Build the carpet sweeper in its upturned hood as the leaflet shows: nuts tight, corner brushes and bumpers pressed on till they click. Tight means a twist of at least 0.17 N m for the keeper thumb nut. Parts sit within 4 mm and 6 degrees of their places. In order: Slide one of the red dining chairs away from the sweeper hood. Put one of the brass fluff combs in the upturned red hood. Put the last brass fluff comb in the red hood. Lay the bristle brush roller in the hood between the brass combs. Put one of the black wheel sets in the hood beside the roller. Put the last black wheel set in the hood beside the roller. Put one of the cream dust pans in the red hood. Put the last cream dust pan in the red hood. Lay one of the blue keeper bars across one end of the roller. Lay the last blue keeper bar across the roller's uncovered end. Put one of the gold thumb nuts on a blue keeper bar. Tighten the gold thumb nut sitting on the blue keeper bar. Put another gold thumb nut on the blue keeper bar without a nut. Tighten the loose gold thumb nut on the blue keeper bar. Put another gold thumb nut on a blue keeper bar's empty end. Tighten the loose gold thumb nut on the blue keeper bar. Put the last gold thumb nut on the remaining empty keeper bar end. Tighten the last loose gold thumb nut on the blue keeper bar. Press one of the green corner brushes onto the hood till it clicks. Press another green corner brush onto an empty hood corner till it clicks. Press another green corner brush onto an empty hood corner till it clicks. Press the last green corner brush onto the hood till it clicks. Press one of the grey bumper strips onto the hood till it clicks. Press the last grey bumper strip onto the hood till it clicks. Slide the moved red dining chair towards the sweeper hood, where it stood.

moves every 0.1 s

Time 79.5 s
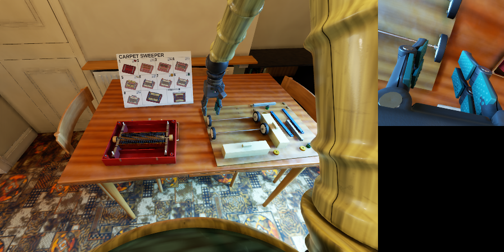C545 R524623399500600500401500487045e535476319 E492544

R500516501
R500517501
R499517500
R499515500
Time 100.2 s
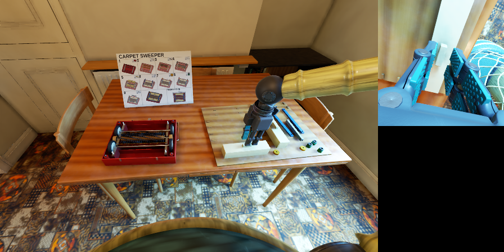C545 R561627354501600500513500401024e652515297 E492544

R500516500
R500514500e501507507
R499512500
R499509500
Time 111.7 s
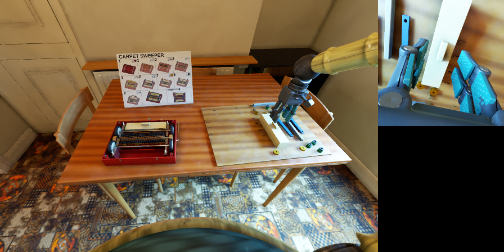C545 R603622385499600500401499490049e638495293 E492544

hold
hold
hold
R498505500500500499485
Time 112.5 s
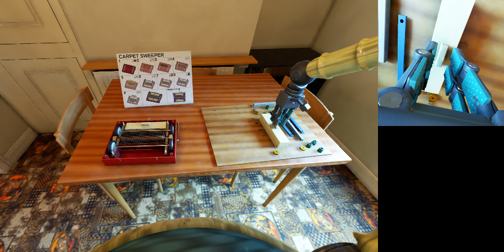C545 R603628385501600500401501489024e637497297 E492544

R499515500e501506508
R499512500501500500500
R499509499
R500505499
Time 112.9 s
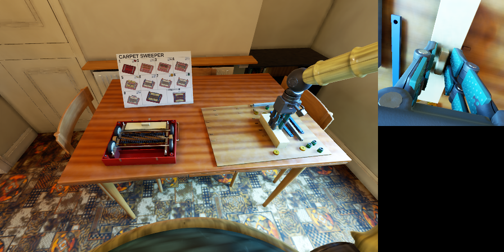C545 R603634385501600500401501489024e637499300 E492544

R500501500
R500501500500500500490
R500501500500500500490
R500501500500500500490
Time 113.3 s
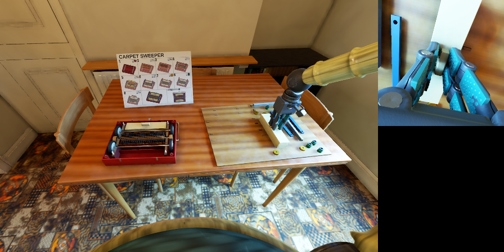C545 R603634385501600500401501489014e637499300 E492544

R499501500500500500486
hold
hold
hold
hold
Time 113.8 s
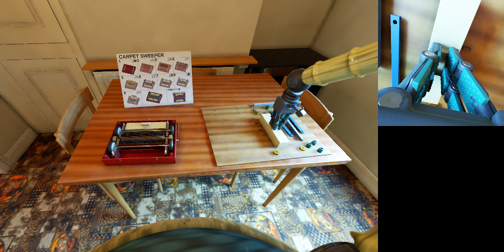C545 R603634385501600500401501489011e637499301 E492544

R500493500
R499484500500499500500
R493473498500494500500e503493486
R484469496500489500500e503493484
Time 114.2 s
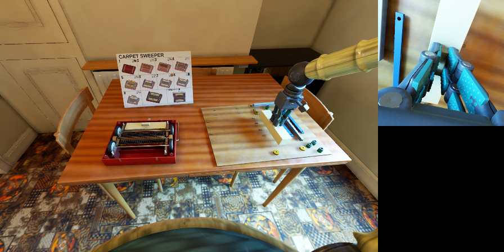C545 R601626385500600500401500483011e637497297 E492544

R470473493500487500500e496490491
R457481490500486500500e489488499
R450488489500486500500e485488505
R448493487500487500500e484491509
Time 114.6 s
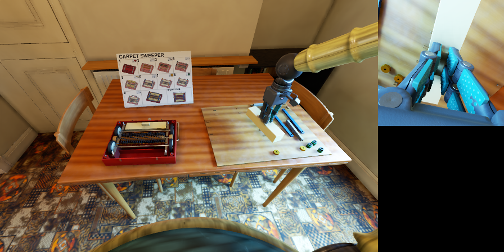C545 R582619380501600500407501463011e633492296 E492544

R449495487500487500500e483492511
R449495488500487501500e482493513
R448495488500487501500e481493513
R448495488500486501500e479494515
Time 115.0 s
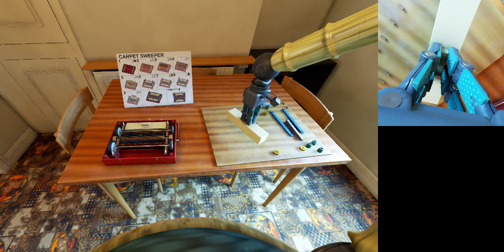C545 R560617375501600501416502445011e624487301 E492544

R448495488499486501500e478495516
R448495488500487501500e477495516
R448496487500487501500e475495516
R448495487500486501500e474495516
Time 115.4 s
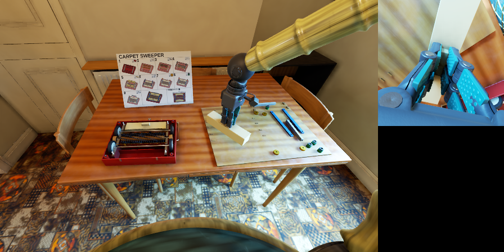C545 R537615369501600501430501429011e612484308 E492544

R448495488500486501500e473496517
R448495488500487501500e471497517
R448496488499487501500e470498517
R448495488500487501500e470499516
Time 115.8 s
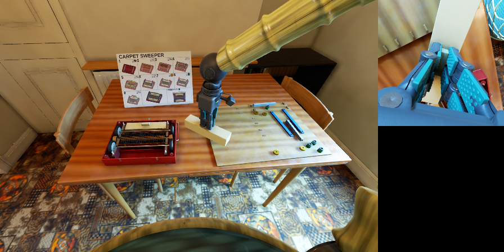C545 R514613363501600500446501416011e598482315 E492544

R448495488500487501500
R448495488500486501500
R448496488500486501500e467502516
R448496488500487501500e468503516
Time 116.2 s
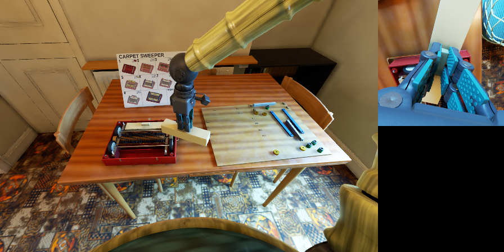C545 R492611358501600501465501406011e583481321 E492544

R449495489499487501500
R448495489499486501500
R448496488500486501500e464505512
R448496488500487501500e464506512
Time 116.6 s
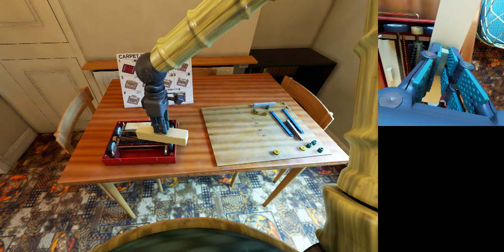C545 R469610352501600500485500401011e566482327 E492544

R448497488500488501500e463508512
R450501489500488501500e463509512
R460508491500489501500e467510511
R471514494500491501500e474511511
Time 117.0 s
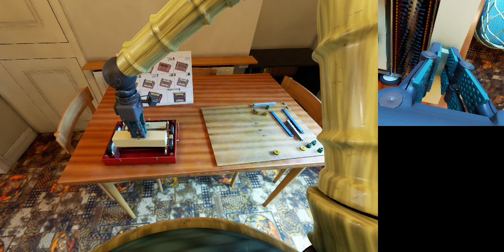C545 R450612347501600500503500400011e550485331 E492544

R484521497500495501500e480511510
R493524499e485510508
R498520499e491508506
R500513499
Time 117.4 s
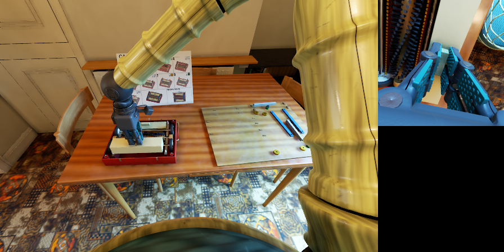C545 R447621347500600500506500400011e543490335 E492544

R500506500
R500502500
hold
hold
hold
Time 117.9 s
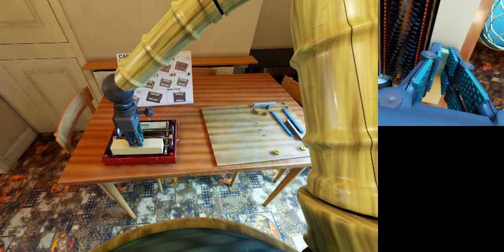C545 R447622347500600500505500400011e542490335 E492544

R500504500
R501509500500499500500
R501513500
R500514500
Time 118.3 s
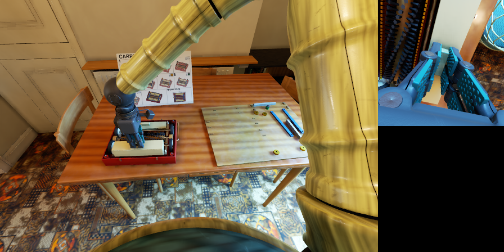C545 R447626347500600500506500400011e540492336 E492544

R499513500
R499512500
R500512499
R501514499
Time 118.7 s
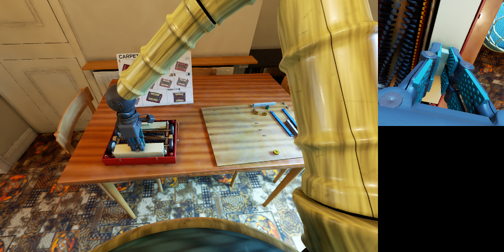C545 R447630347501600501506501400011e537493337 E492544

R501517500e498511509
R501520501e500514512
R501522502e498515512
R500523502e497515512
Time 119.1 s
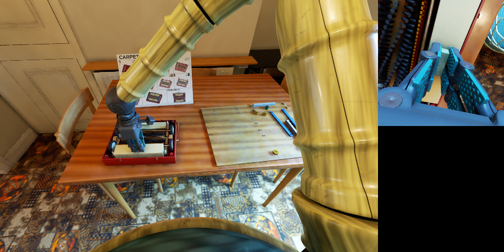C545 R446631347500600503506503400012e535492337 E492544

Re498516512
R500523503
hold
hold
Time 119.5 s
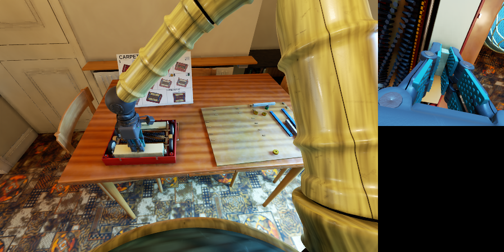C545 R446630347500600504506504400012e535492337 E492544

R501519503
R501514503
R501508503
R501502502
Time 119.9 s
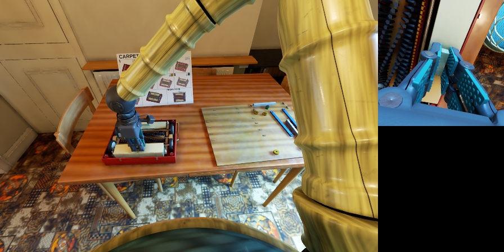C545 R447630347501600501506501400012e537493337 E492544

R501495501
R501489500
R500485500
R499485500
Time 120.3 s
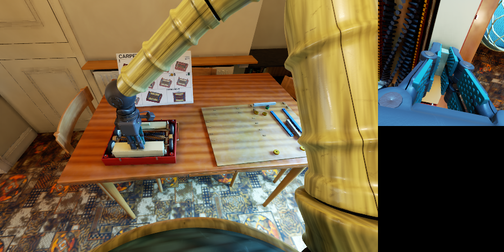C545 R447626347500600500506500400011e540492336 E492544

R499487500
R500490500
hold
hold
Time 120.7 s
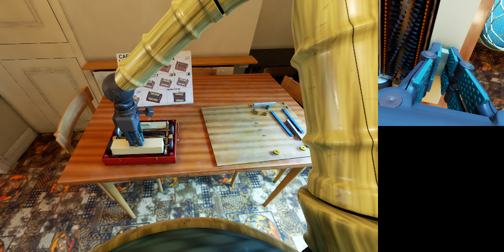C545 R447622347500600500506500400011e542490335 E492544

hold
hold
hold
R500502500500500501500
R500505500
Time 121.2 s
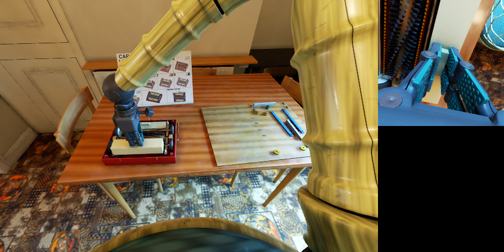C545 R447622347500600500506500400011e542490335 E492544

R500506500
R500505499
R500505499500500501500e501504504
R500505500
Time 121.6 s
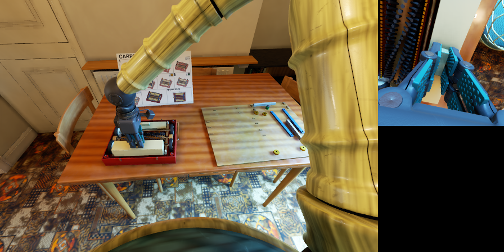C545 R447625347499600500506500400011e542491336 E492544

R500505501
R499506500
R499506499
R500505500
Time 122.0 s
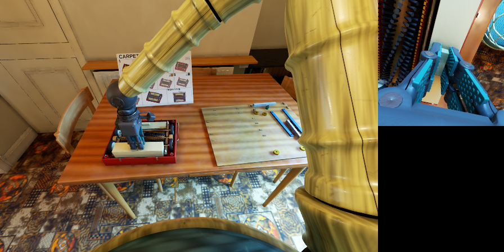C545 R447627347498600500506500400011e540492337 E492544

R501505500
R501505500
R500506500
R500506500
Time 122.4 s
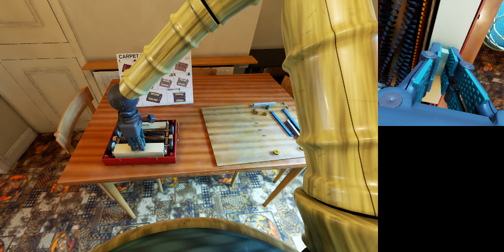C545 R447629347499600500506500400011e539493337 E492544

R500507500
R500500500500500500500
R500500500499500501500
hold
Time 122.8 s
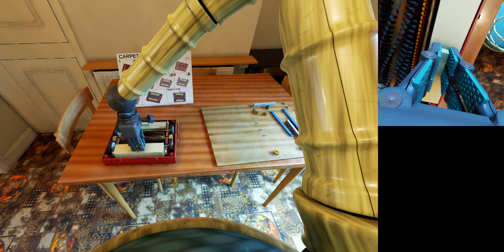C545 R447630347500600500506500400011e538493337 E492544

hold
hold
hold
R500499500
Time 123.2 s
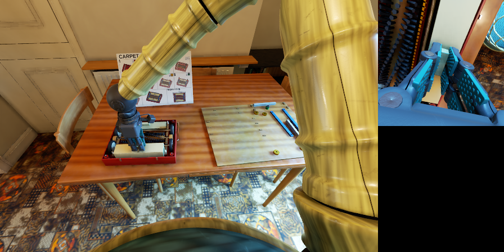C545 R447630347500600500506500400011e538493337 E492544

R500496500
R500491500500500501500
R500487500
R500486500
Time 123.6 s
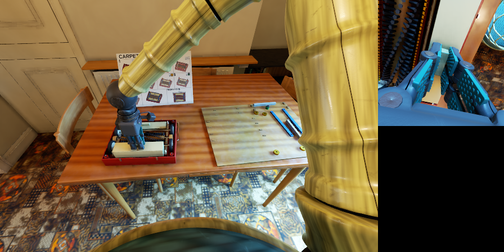C545 R447626347499600500506500400011e541491336 E492544

R500488500
R500491500
hold
hold
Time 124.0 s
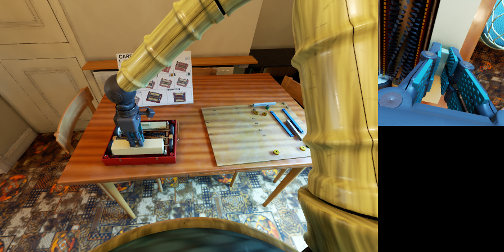C545 R447623347499600500506500400011e542490335 E492544

hold
hold
hold
R499501500
R499504500
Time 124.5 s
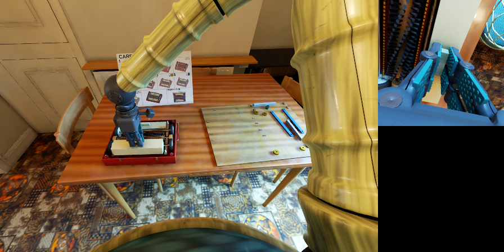C545 R447623347499600500506500400011e542490335 E492544

R499506500
R499505500
R500505500
R500505500
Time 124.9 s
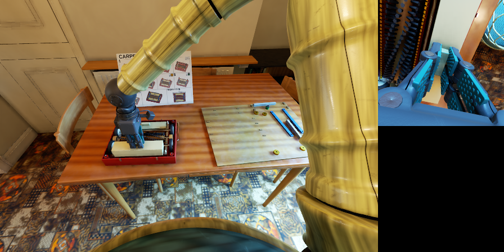C545 R447626347499600500506500400011e540491336 E492544

R500505500
R500505500
R500505500e501506505
R500505500e501506505
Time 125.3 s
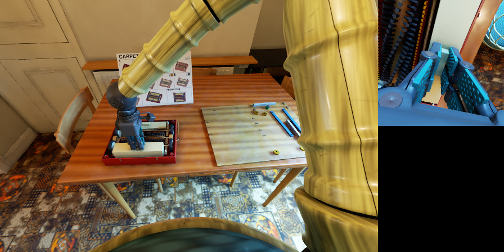C545 R447628347499600500506500400011e540492337 E492544

R500506500e499503503
R500505499e497502502
R500505499e497502501
R500506500499500501500e499503502
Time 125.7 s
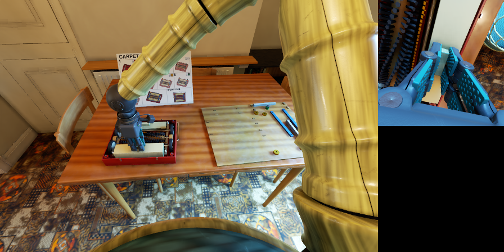C545 R447630347500600501506501400011e538493338 E492544

R500500500500500500500
R500500500499500501500
hold
hold
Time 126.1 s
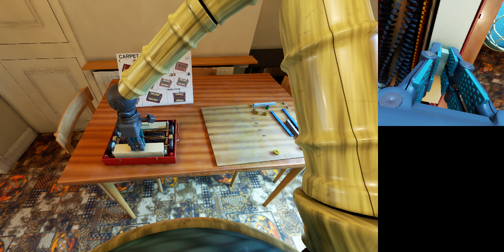C545 R447630347499600500506500400011e538493337 E492544

hold
hold
R500499500
R500496500
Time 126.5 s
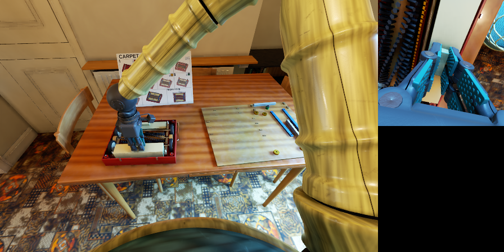C545 R447629347499600500506500400011e539493337 E492544

R500492500
R500488500e509498500
R500486500e510498499
R500488500e507497498
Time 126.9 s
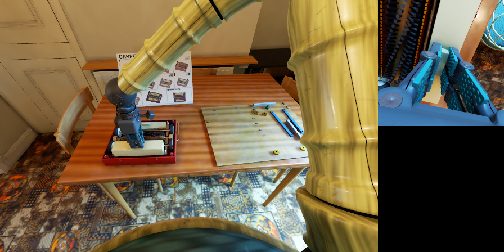C545 R447624347499600500506500400011e542492337 E492544

R500491500e504497498
R500495500e502498499
Re501499500
hold
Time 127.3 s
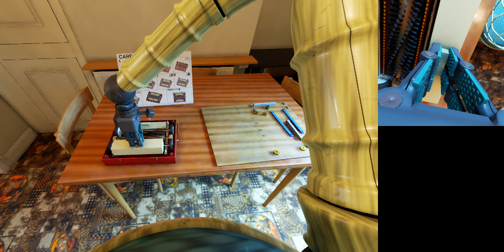C545 R447623347499600500506500400011e543491337 E492544

hold
hold
R499501500
R499503500500500501500
R500505500
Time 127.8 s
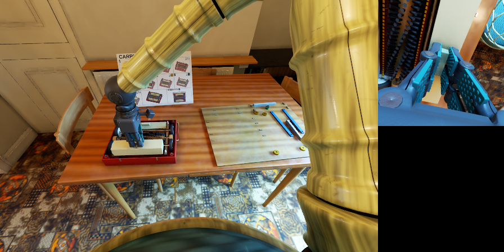C545 R447624347498600500506500400011e543492337 E492544

R501505500
R500505500
R499505500
R499505500
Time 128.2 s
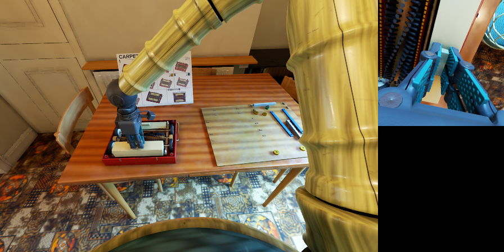C545 R447626347498600500506500400011e542493337 E492544

R500505500
R500505500
R500505500
R500504500
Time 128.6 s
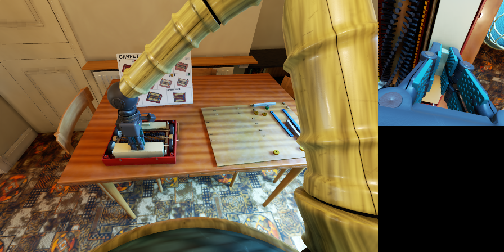C545 R447629347498600500506500400011e540493338 E492544

R500503499
R500503499
R500503500
R500499500
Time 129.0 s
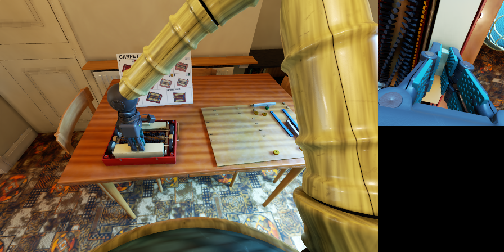C545 R447630347499600500506500400011e539494338 E492544

hold
hold
hold
hold
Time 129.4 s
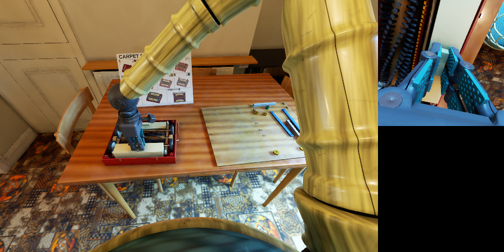C545 R447629347498600500506500400011e540494338 E492544

hold
R500500501500499500500
hold
hold
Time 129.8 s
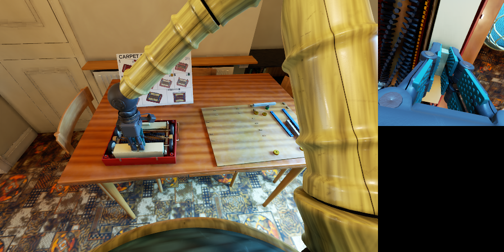C545 R447629347498600500507500400011e540494338 E492544

R500500500500500501500
R501501500
R500503500
R500504500
